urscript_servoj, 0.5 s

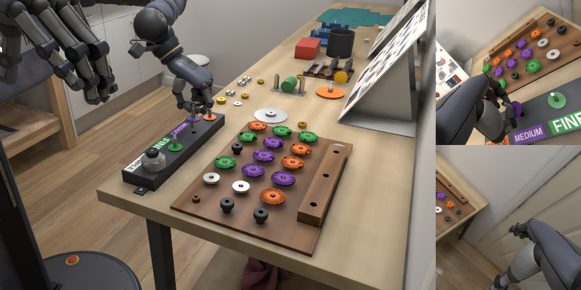R joints 97 70 -60 126 -97 97 -126, 439 -277 332, 0 0 -100, 100 0 0, 96, tips 15 -12 123, 21 106 124, 4 106 125, -13 107 122, -28 104 102. L joints 75 56 -91 137 37 -80 82, 432 165 82, 0 0 -100, -100 5 0, 0, tips 18 -35 106, 19 -55 108, 7 -44 64, -10 -41 58, -21 -41 53. Torso joints 712. Base. Camera 703 -587 472, -24 83 -51, 96 27 -1
servoj([1.6957, 1.2184, -1.0503, 2.2071, -1.6935, 1.6941, -2.2057]) # right
rq_move(0) # right
set_thumb([0.015, -0.012, 0.123]) # right
set_index([0.021, 0.106, 0.124]) # right
set_middle([0.004, 0.106, 0.125]) # right
set_ring([-0.013, 0.107, 0.122]) # right
set_little([-0.028, 0.104, 0.102]) # right
servoj([1.3013, 0.9797, -1.5886, 2.3902, 0.6474, -1.4035, 1.4395]) # left
rq_move(255) # left
set_thumb([0.018, -0.035, 0.106]) # left
set_index([0.019, -0.055, 0.108]) # left
set_middle([0.007, -0.044, 0.064]) # left
set_ring([-0.010, -0.041, 0.058]) # left
set_little([-0.021, -0.041, 0.053]) # left
set_torso([0.712])
set_base([0.000, 0.000, 0.0000])

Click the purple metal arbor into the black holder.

servoj([1.6963, 1.2176, -1.0505, 2.2075, -1.6943, 1.6950, -2.2051]) # right
servoj([1.2729, 0.9971, -1.6040, 2.3993, 0.6118, -1.3899, 1.4450]) # left
set_thumb([0.018, -0.038, 0.104]) # left
set_index([0.020, -0.050, 0.106]) # left
